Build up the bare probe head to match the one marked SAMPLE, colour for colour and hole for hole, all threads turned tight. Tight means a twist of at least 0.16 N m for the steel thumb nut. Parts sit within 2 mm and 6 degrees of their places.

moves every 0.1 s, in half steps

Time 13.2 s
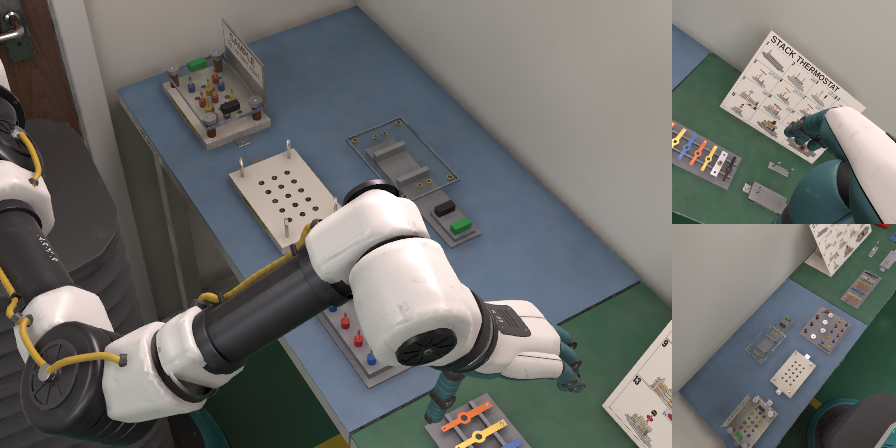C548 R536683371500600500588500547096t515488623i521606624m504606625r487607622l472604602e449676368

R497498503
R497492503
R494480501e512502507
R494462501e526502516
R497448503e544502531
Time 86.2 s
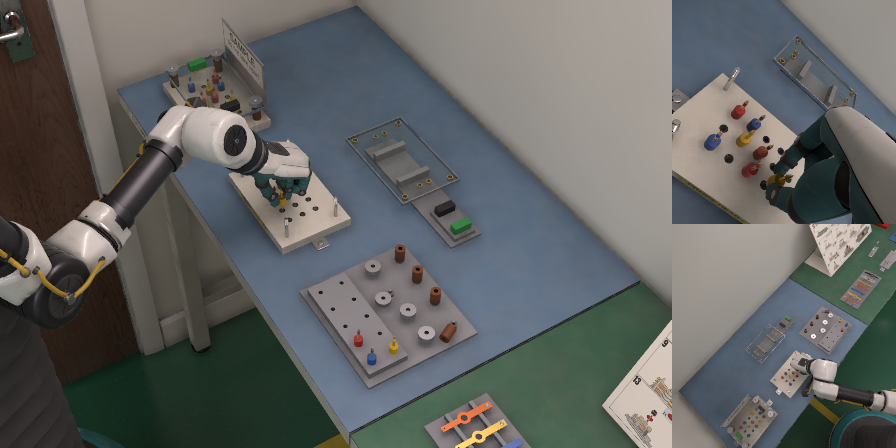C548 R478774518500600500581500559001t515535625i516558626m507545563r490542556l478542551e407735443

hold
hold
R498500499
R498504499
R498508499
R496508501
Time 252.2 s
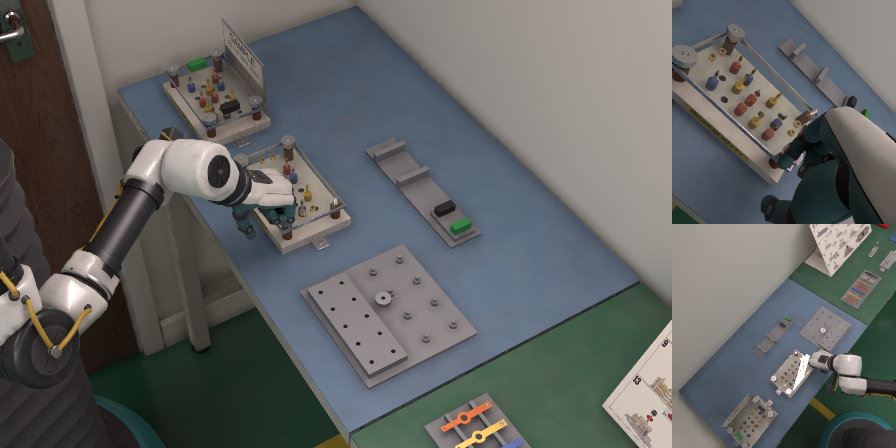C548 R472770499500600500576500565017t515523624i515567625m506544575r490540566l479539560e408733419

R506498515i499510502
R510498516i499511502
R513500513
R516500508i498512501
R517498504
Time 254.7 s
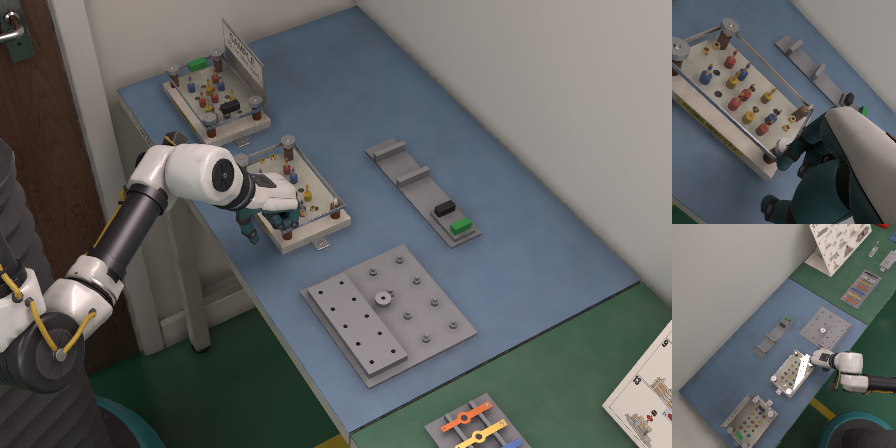C548 R473770497500600500576500565016t515523624i515565624m506544575r490540566l479539560e410732416

R494496518i500507501
R496498519i499508501
R498498519i499508501
R504500516i499509501
R508498515i499510502
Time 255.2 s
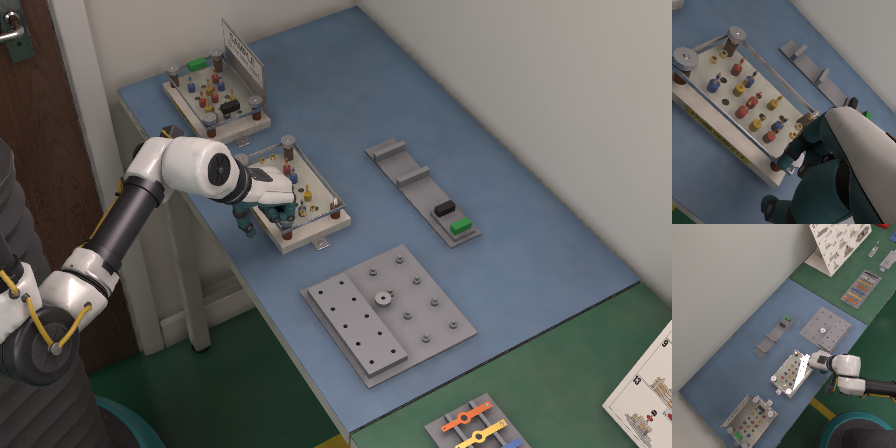C548 R472770500500600500576500565017t515523624i515566624m506544575r490540566l479539560e408734420

R511498514i499511502
R514498509i498512502
R517498504i498511501
R519498502i497510500
R518498498
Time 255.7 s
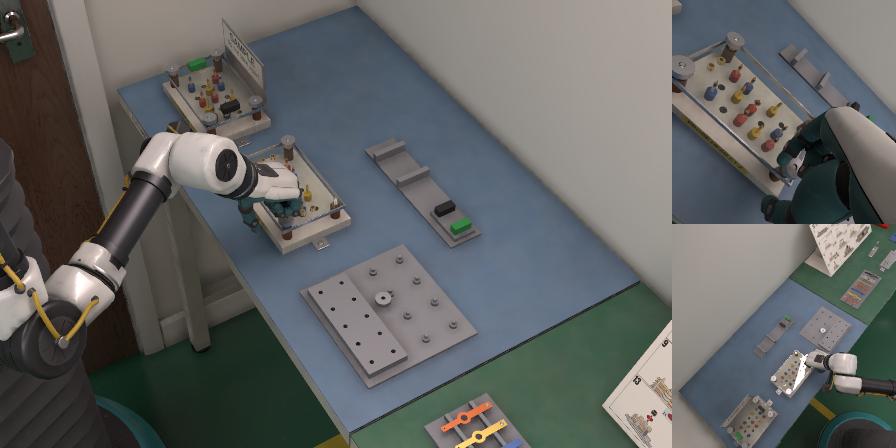C548 R474770503499600501575500566020t515523624i517572626m506544575r490540566l479539560e411734422

R517498492
R512500489i498500500
R507498488i499497500
R504498489i500494500
R504496491i500492500
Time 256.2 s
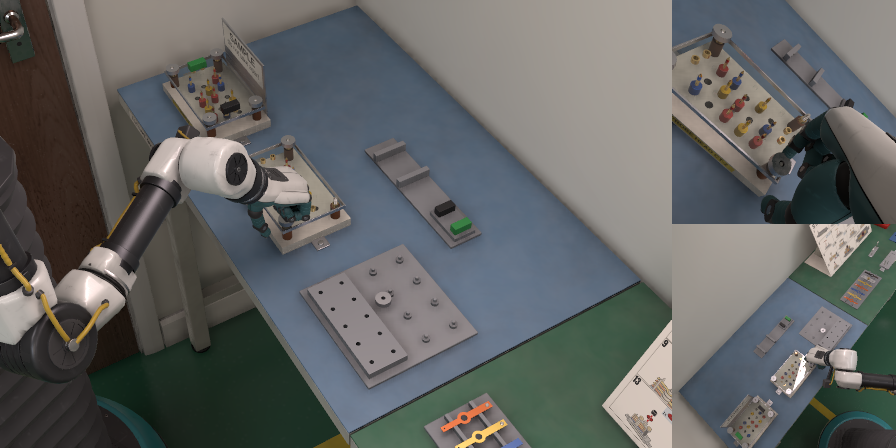C548 R478770500500600500576500566024t515523624i513580626m506544574r490540566l479539560e414732419

R502498489i501490499
R497498488i501489499
R495498487i502488499
R491498488i502487499
R488498491i502486498
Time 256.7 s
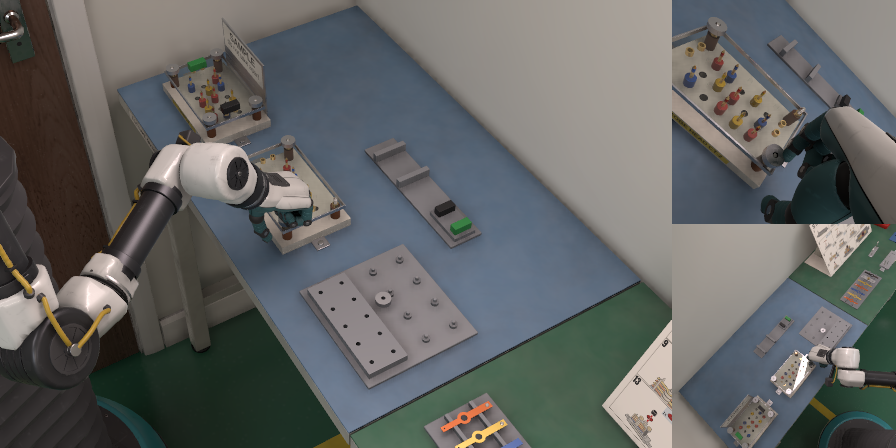C548 R478770498500600500576500565022t515523624i513577626m506544574r490540566l479539560e415730415

R484498493i502486498
R481498496i502487498
R482496502
R485498506i501497499
R487498507i500505501
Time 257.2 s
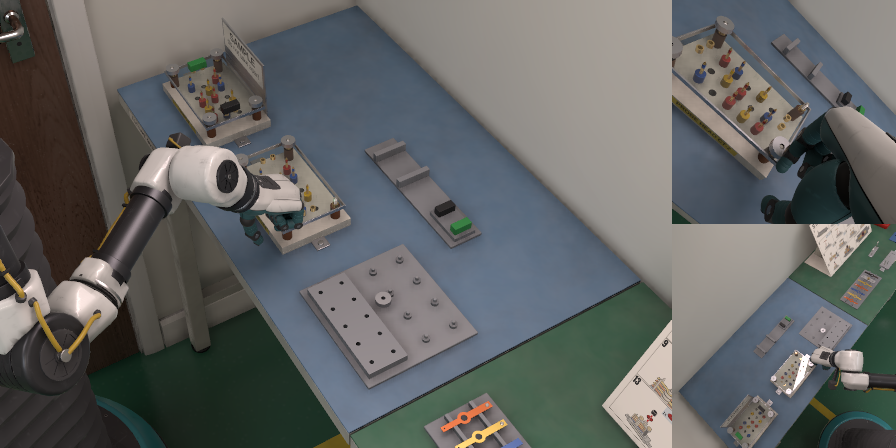C548 R475770496500600500576500565015t515523624i516562624m506544574r490540566l479539560e413731414

R490498509i499508501
R492498510
R491498514i499505501
R492498516i500506501
R494498518i500507501
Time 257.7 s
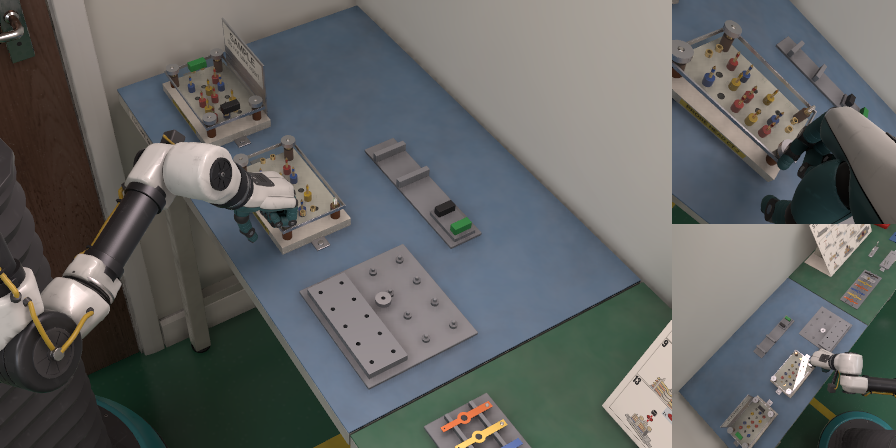C548 R473770498500600500576500565017t515523624i515566625m506544575r490540566l479539560e409733417

R498498517i500507501
R502498516i499508501
R506498517
R510498516i499510502
R513498513i499511502
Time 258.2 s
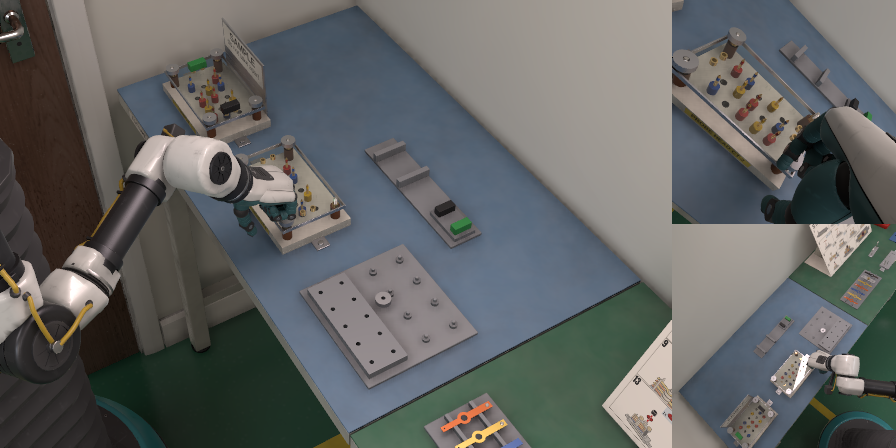C548 R473770501499600500576500565016t515523624i516565624m506544575r490540566l479539560e409734421

R516498508i498512502
R517498504500500498500i498512501
R518498498i497511501
R517498494
R516498490
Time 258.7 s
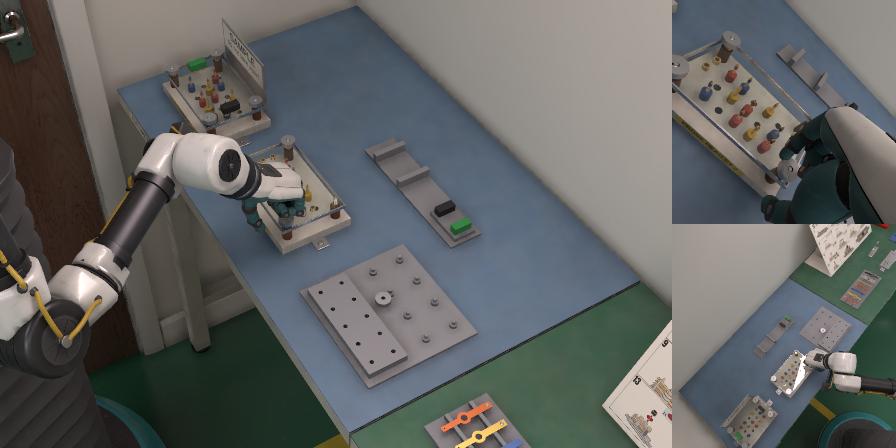C548 R475770502500600501575500566022t515523624i516578627m506544575r490540566l479539560e412733421

R510498489i498498499
R505498488i499495499
R504498489i500493499
R502496489i500492499
R499498488i501490499
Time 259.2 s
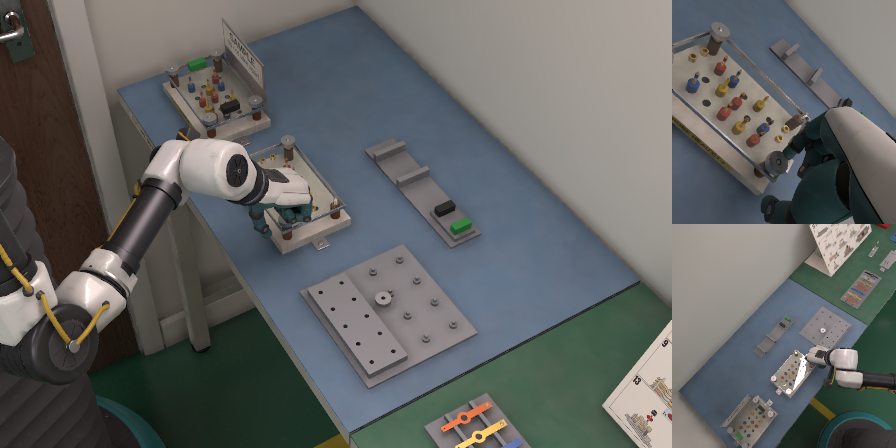C548 R478770499500600500575500566023t515523624i513579626m506544574r490540566l479539560e414732418

R495498487i501489499
R493498487i502487499
R489498490i502487498
R486498493i502486498
R482496494i502487498
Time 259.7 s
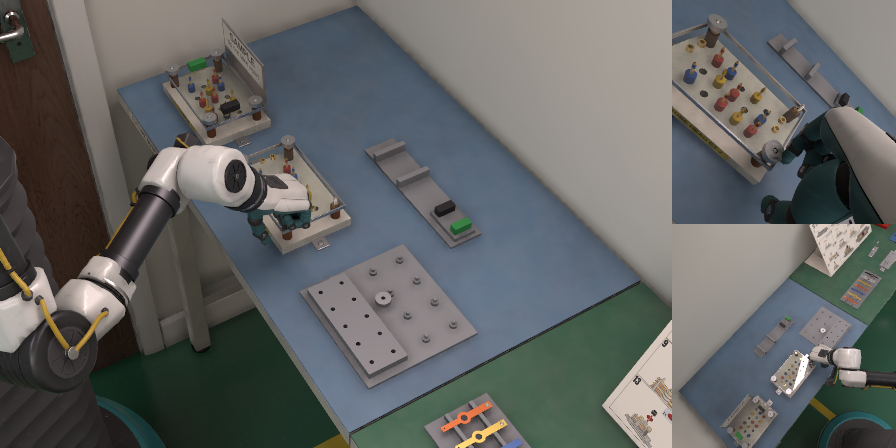C548 R478770497500600500576500565021t515523624i514574625m506544574r490540566l479539560e414730414

R482496500i502489498
R483498506i501494499
R487498507i500504501
R490498509i499507502
R492498510i499507502
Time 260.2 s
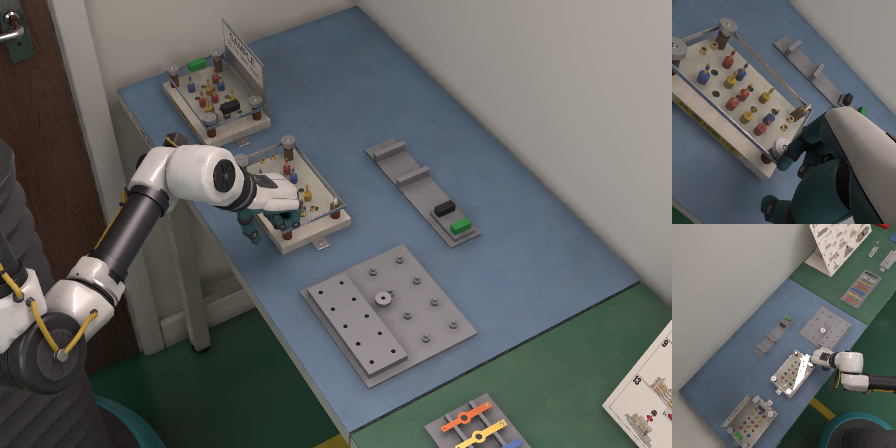C548 R474770497500600500576500565016t515523624i516565624m506544574r490540566l479539560e411731414

R491498512i499506501
R491498514i500506501
R494498518i500507501
R496498517i500507501
R500498516
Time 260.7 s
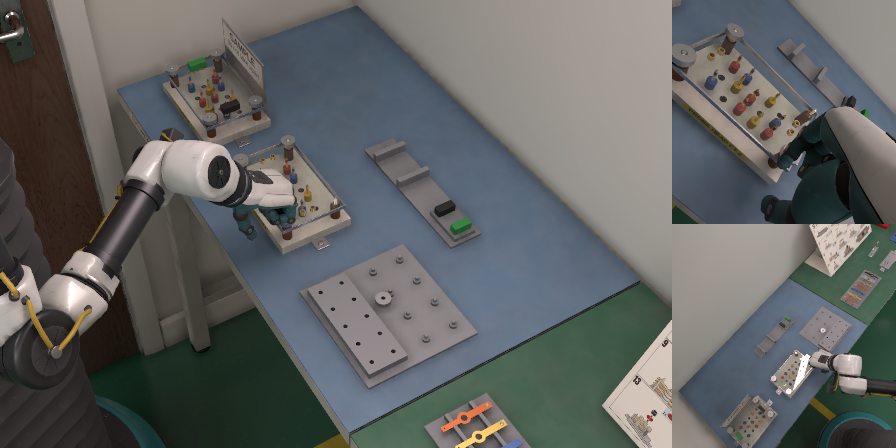C548 R472770499500600500576500565017t515523624i516567625m506544575r490540566l479539560e408733418

R504498516i499508501
R508498517i499509501
R512498516i499511501
R515498511i498512501
R518498506i498513501
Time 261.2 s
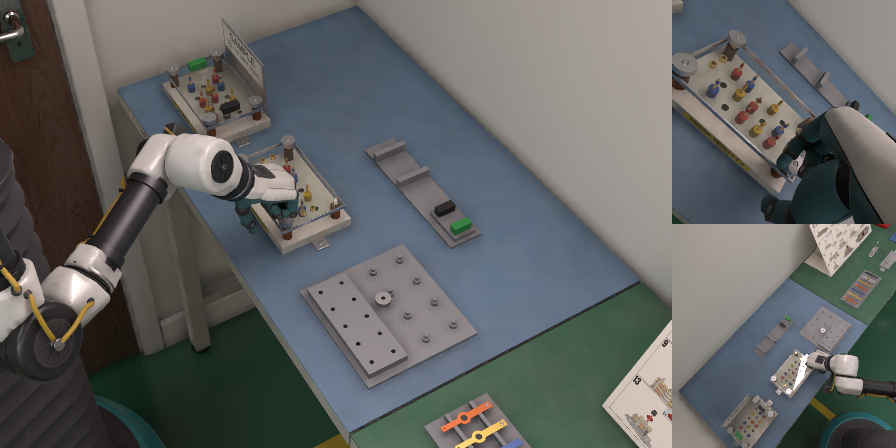C548 R473770502499600500575500566018t515523624i516568625m506544575r490540566l479539560e409734422

R518498500i497511501
R519498495i497512501
R518498490
R514500489i497502500
R508498490i498497500
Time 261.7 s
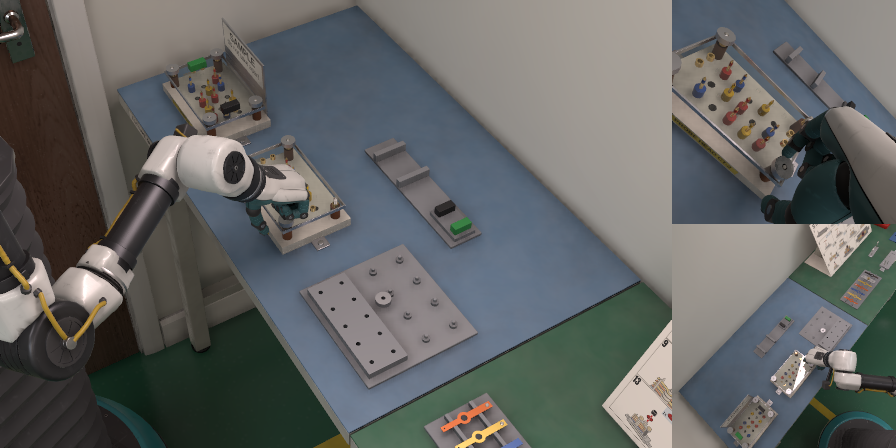C548 R477770501500600500575500566024t515523624i514581626m506544574r490540566l479539560e413733420

R504496491i499494500
R502496491i500492500
Ri501491500
Ri501489499
Ri502488499
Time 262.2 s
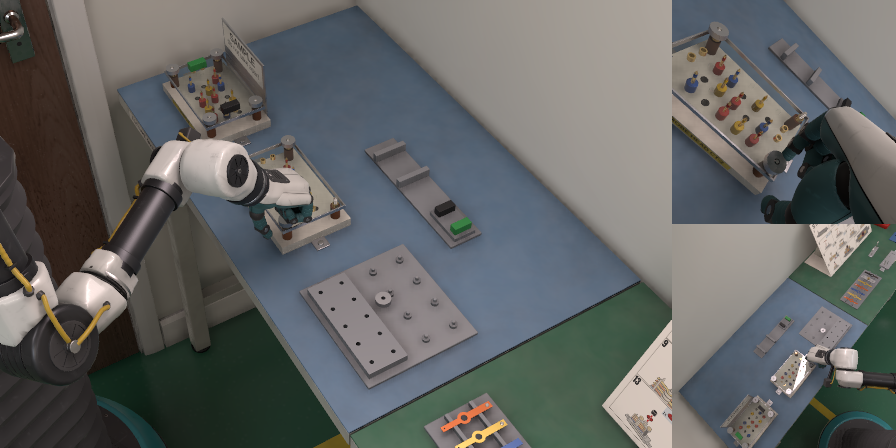C548 R479770499500600500576500566023t515523624i513579626m506544574r490540566l479539560e414732418

Ri502487498
R496498499i502486498
R495498497i502485498
R492498492i503485498
R491498488i503485497
R489498486i503484497
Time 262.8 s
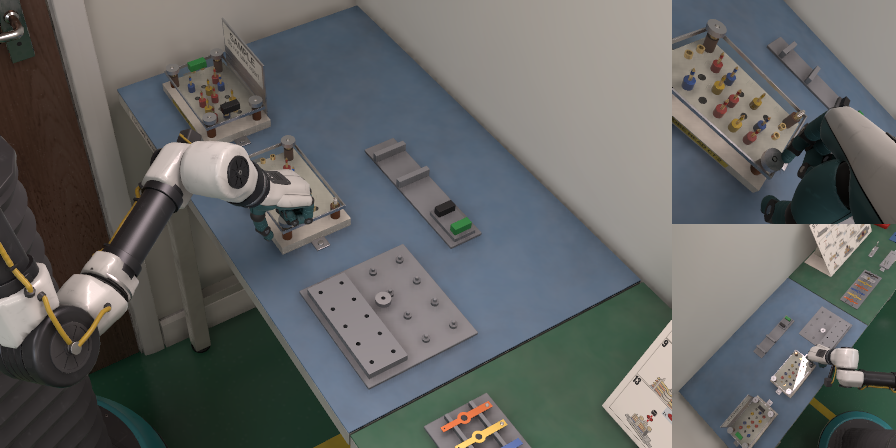C548 R479770499500600500576500565021t515523624i514575626m506544574r490540566l479539560e415731416

R485498489i503484497
R482498494i503486497
R483496498
R486498501i500504501
R488498503i498510503
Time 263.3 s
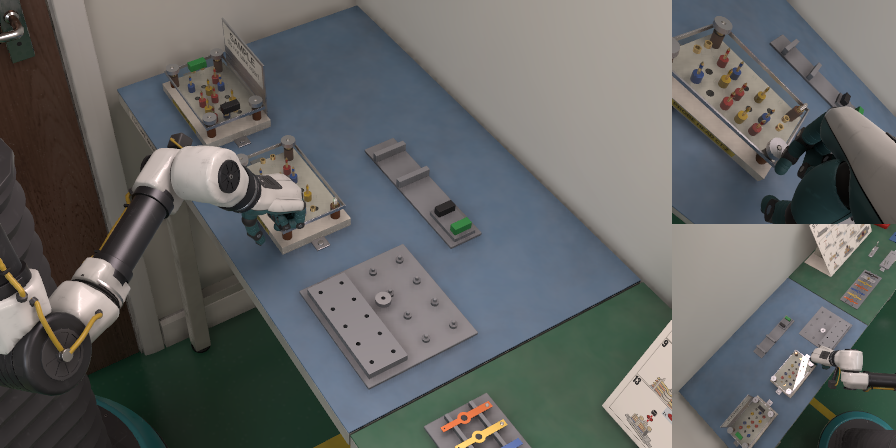C548 R476770496500600500576500565013t515523624i517559623m506544574r490540566l479539560e413730414

R489500505i498510503
R489498507i499507501
R490498511i499506501
R489496515i499506501
R492496518
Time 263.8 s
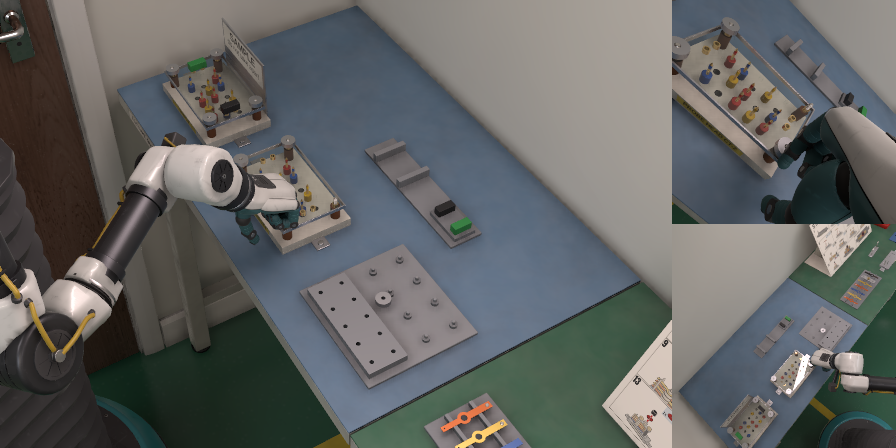C548 R474770497500600500576500565017t515523624i515567625m506544575r490540566l479539560e410732416

R494496520i500506501
R498498519
R500498516i500507501
R506498517i500509501
R508498517i499510501
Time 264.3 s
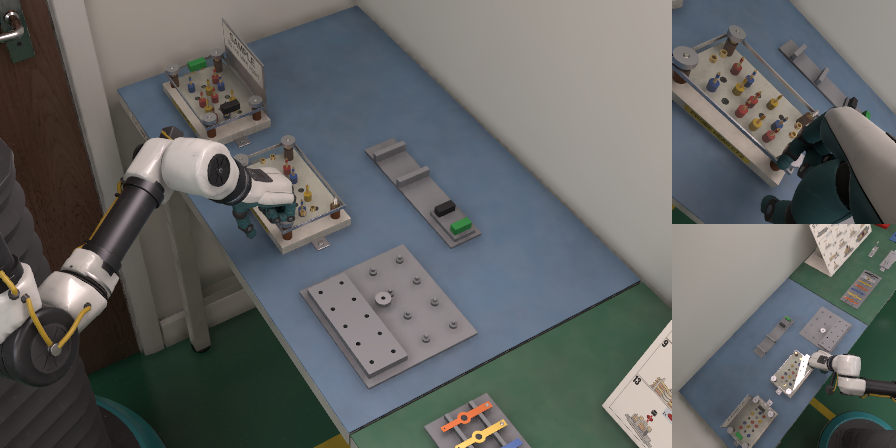C548 R472770500500600500576500565017t515523624i516566625m506544574r490540566l479539560e408734420

R512498516i499511501
R514498509i498512501
R517498504i498512501
R518498500i497511501
R519496495
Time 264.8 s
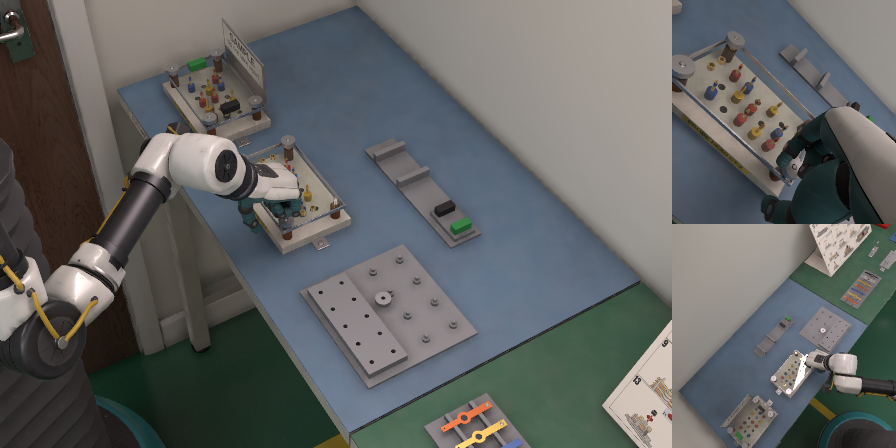C548 R474770502499600501575500566018t515523624i517568625m506544574r490540566l479539560e410734422

R519498492i496511501
R516500488i496504500
R509500488i498498499
R504498489i499495499
R502496491i500493499
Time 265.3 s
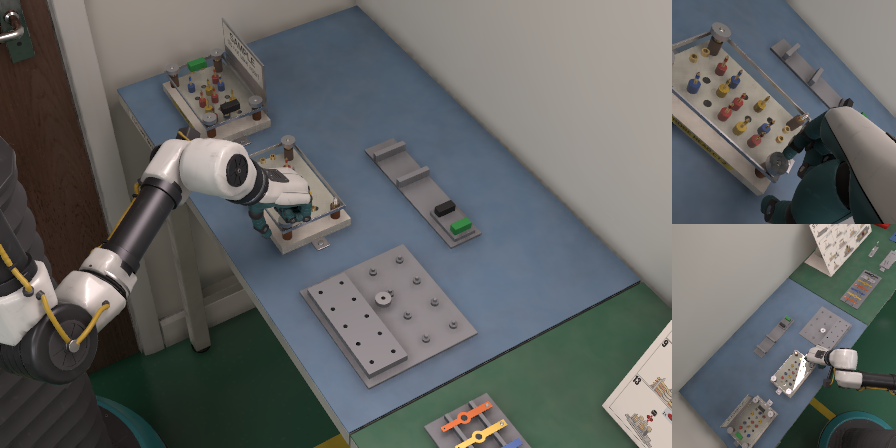C548 R478770500500600500575500566024t515523624i513580626m506544574r490540566l479539560e414732418

R498496492i501492500
R497498488i501490500
R495498487i501489499
R491498488i502487499
R488498491i502486498
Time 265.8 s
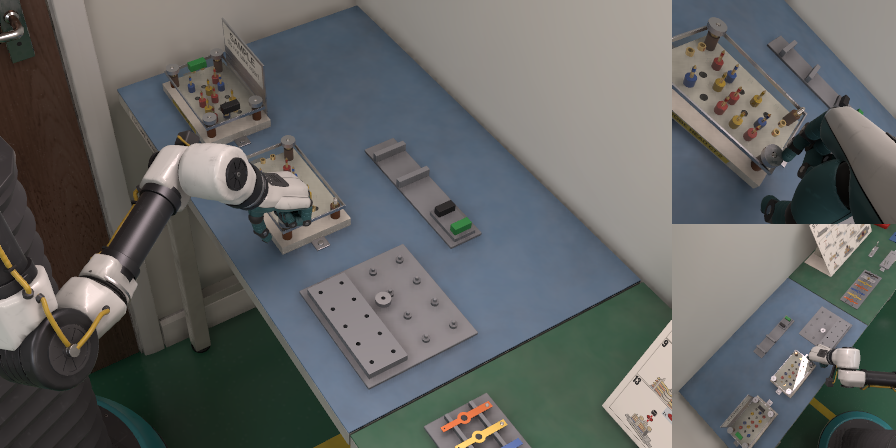C548 R478770497500600500576500565022t515523624i513577626m506544574r490540566l479539560e415730415

R484498493i502486498
R483498498i502487498
R482498502i502490499
R483498506i501497500
R486498510i501500500
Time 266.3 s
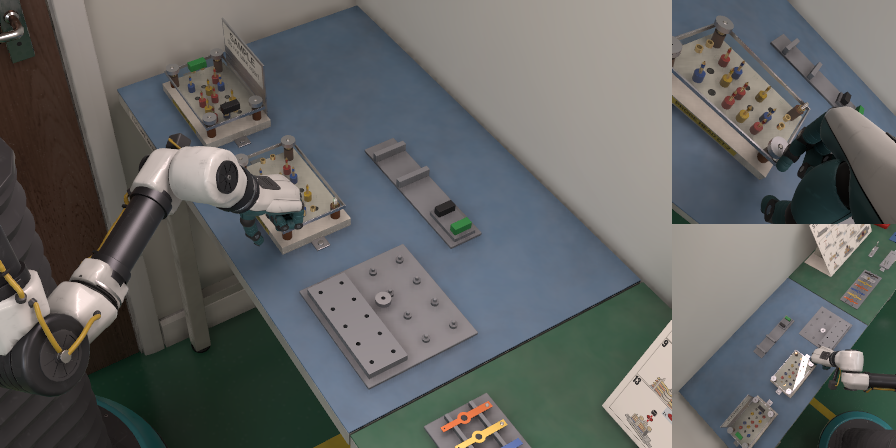C548 R475770496500600500576500565015t515523624i516563624m506544574r490540566l479539560e412731414

R490498511i499506501
R493498512i499506501
R493498512i499505501
R493498514i499505501
R495498515i500505501
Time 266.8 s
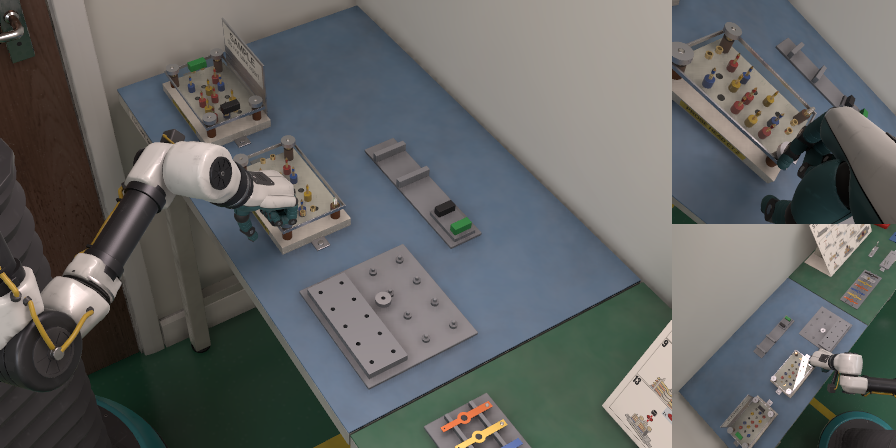C548 R473770498500600500576500565017t515523624i515567625m506544575r490540566l479539560e409733417

R498500517i500506501
R502500516
R506500515i499508501
R510500514i499510501
R511500512i499512501
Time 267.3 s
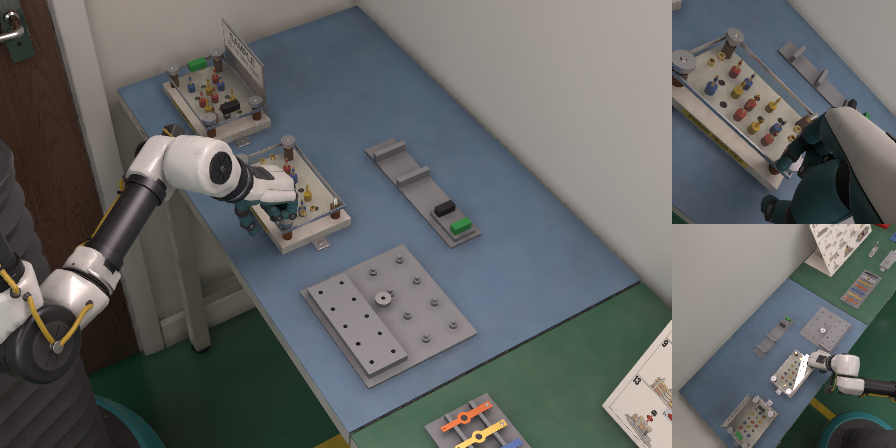C548 R473770501500600500576500565015t515523624i516563624m506544574r490540566l479539560e409734421

R514500509i499514502
R516500507i498517502
R514500507i498520503
Ri497523503
Ri497526504
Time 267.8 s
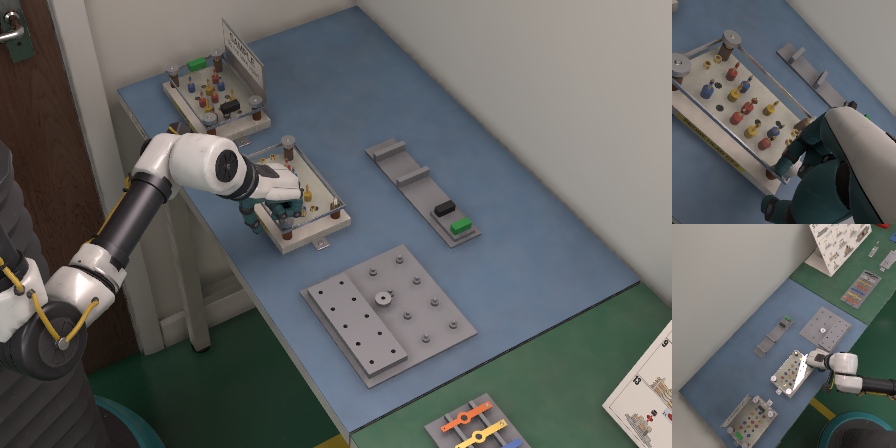C548 R475770502500600500576500566013t515523624i517560623m506544574r490540566l479539560e411734422

Ri496528503
Ri496530503
R507500504i496532503
R503498505i496534502
R505488503i496536502
R512472499500504498500i496537501
R536466485500520498500i496534500
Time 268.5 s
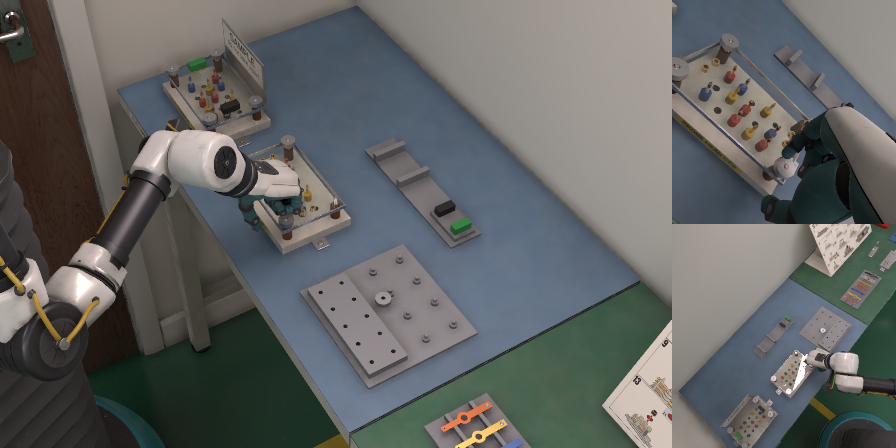C548 R475768501500600500576500565024t515523624i514581626m506544574r490540566l479539560e412733421

R557474464500542500500i501489500
R576484447500562500500i502476501
R585492441500576500500i503476500
R585496441500580500500
R585498443498580500500
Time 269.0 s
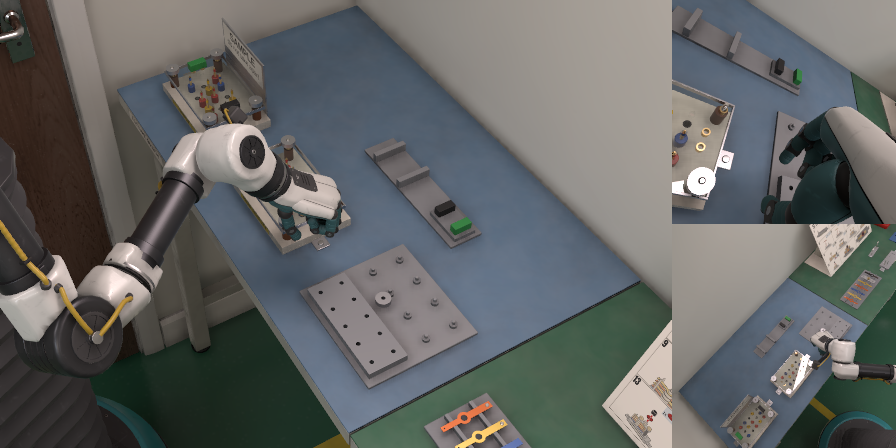C548 R491764491500600501596500527020t515523624i515573626m506544574r490540566l479539560e423729419

R587498442498582499500
R591496442498582499500
R585506443498574499500
R574524450500560500500
R551540463500540500500
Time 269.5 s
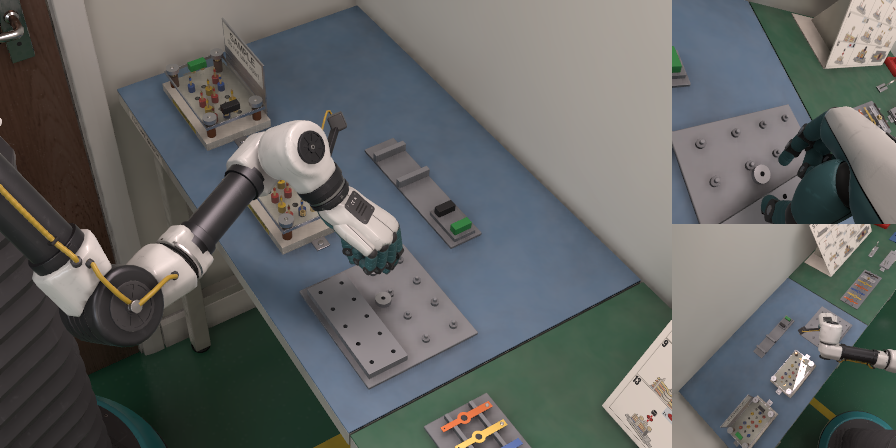C548 R514766476500600500591500459019t515523624i515571625m506544574r490540566l479539560e434725428

R524546482
R505536495
R496518501
hold
hold
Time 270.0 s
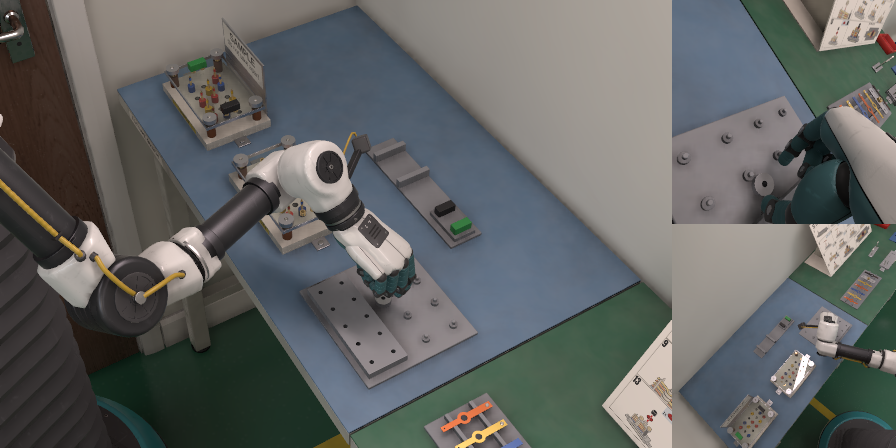C548 R517773473500600500587500452019t515523624i515571625m506544574r490540566l479539560e434726431

R498514500
R499528502
R497534503
R497530503
R498518500
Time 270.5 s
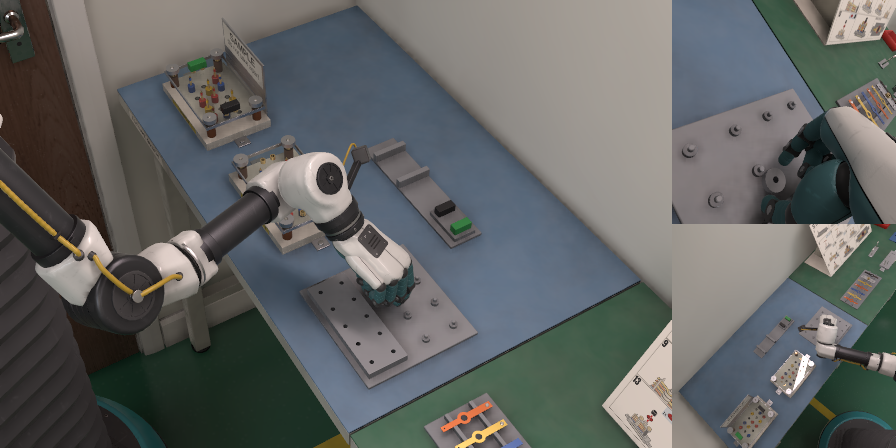C548 R517779473500600500588500452019t515523624i515571625m506544574r490540566l479539560e432728433

hold
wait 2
Rt500504500i500496500
hold
Rt500504500
Rt500504500i500496500
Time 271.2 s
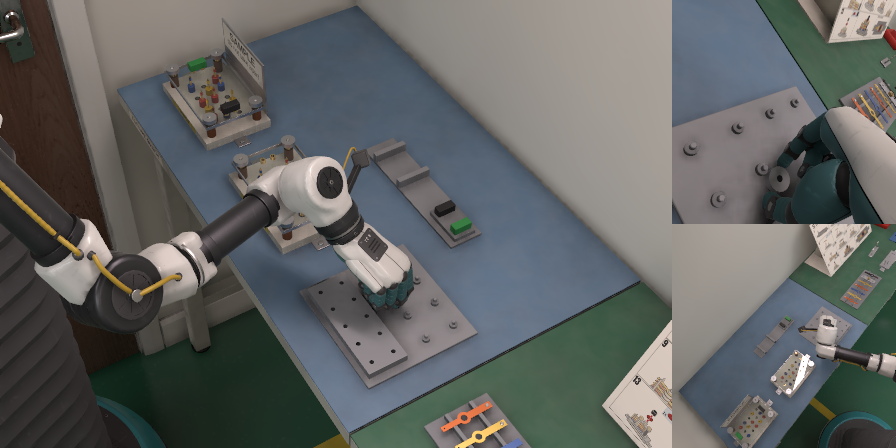C548 R517781473500600500588500452014t515527624i516568625m506544574r490540566l479539560e432728434

Rt500504500
Rt500504500i500496500
Rt500504500i500496500
Rt500502499i500498499
Rt501506498i501494498m500500498r500500499l500500499
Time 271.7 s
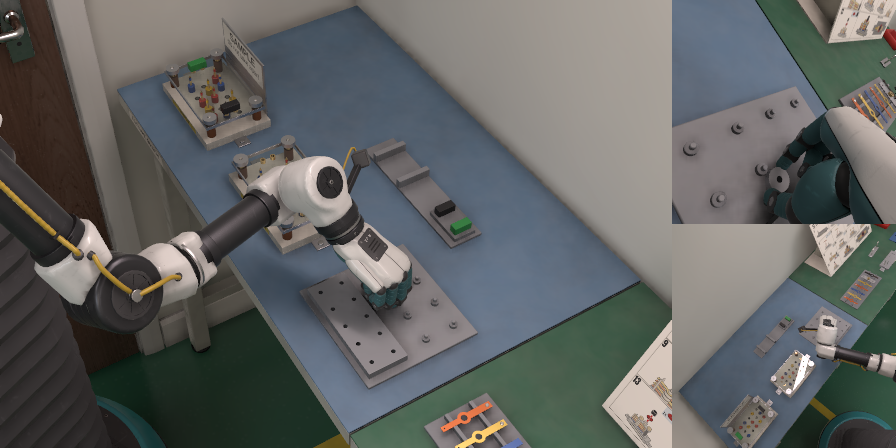C548 R517781473500600500588500452009t515530625i515565626m506544574r490540566l479539560e432728434

Rt501510497i501490497m500500497r500500497l500500497
R499486502t501511497
R499466502m500500497r500500497
R498438500m500500497r500500497l501501498
R496414501i502490497m500500497l501501498
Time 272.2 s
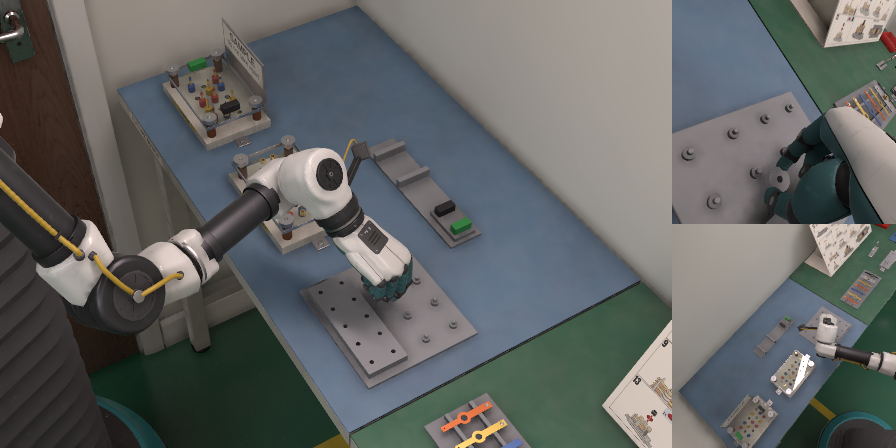C548 R517775473500600500588500452008t515531624i515564625m507544570r490540562l479540556e433727432

R494414508498486500500m500500497r500500497l501501498
R488436517498462500500m500500497r500500497l500500498
R481466523500440500500
R479484523500428500500m500500497r500501497l500500498
R479492523500424500500
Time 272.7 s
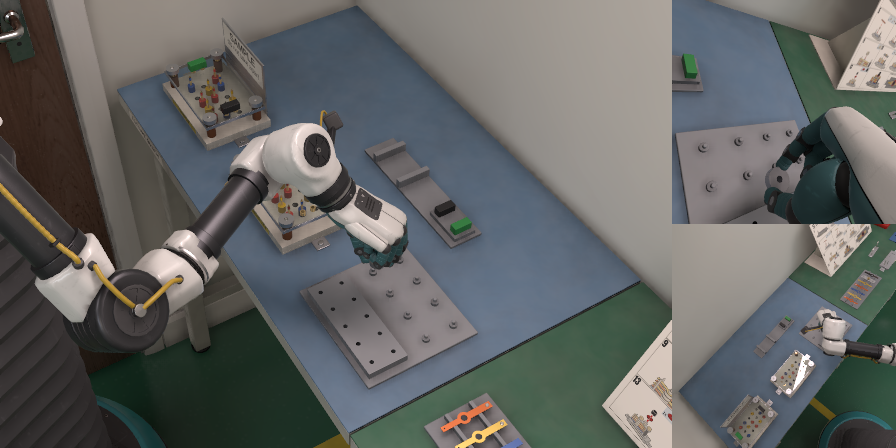C548 R514763477500600499599500484008t515531624i516564625m507544566r490541558l479540553e436722420

R477496526500426500500
R481498523502442500500m500501498r499501499l500501499
hold
hold
R499496502m500500499r500502499l500501499
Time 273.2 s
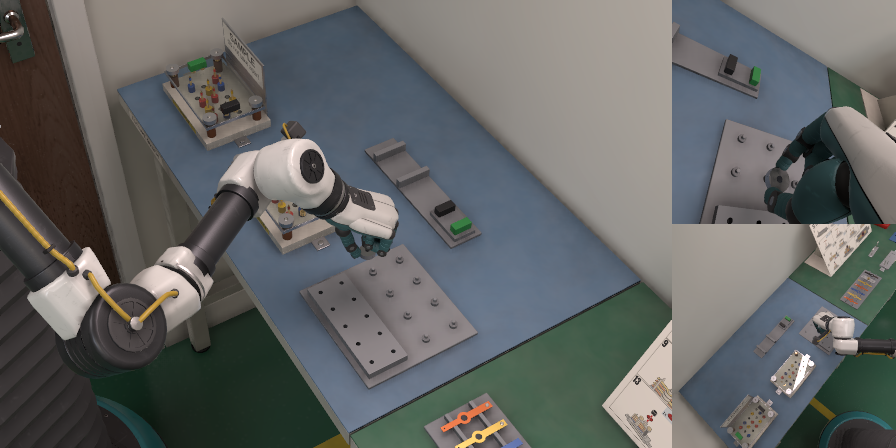C548 R511763481500600500598500522008t515531624i516564625m507545563r490542556l478541552e438716410

R499496502500500500500
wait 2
B500500501
B497498507
B491493519
B484487533
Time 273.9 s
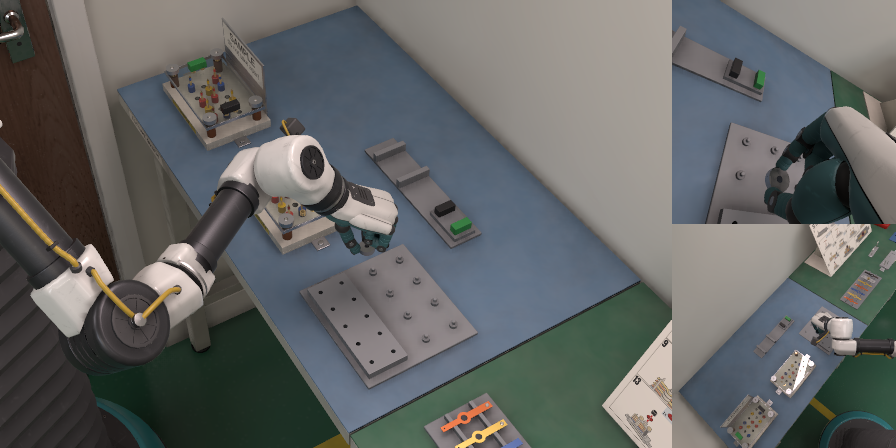C548 R511763483500600500597500523008t515531624i516564625m507545563r490543556l478542551e439716411

B478482546
B474478556
B471475563
B469473568
B469473568
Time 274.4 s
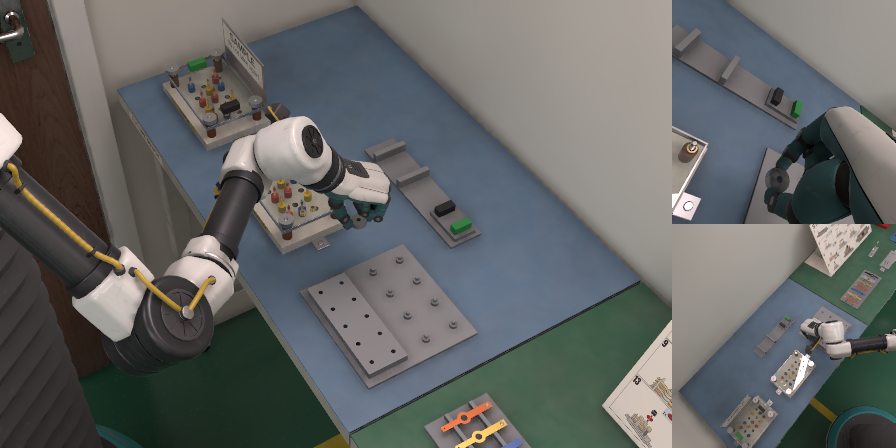C548 R508763497500600500590500544008t515531624i516564625m507545563r490543556l478542551e452716412

B469474568
B471476563
B474478556
B479481546
B484487534
